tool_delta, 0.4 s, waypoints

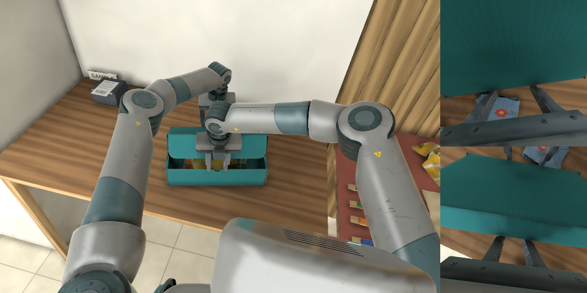R 16 732 644, -1 98 21, 100 0 4, 44. L 10 757 880, 0 99 17, -100 0 -3, 90. Base. Camera 840, 2 70 71, 100 -3 0

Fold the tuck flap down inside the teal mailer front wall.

R501500504500500500499 L500500500500500500500 B499500500
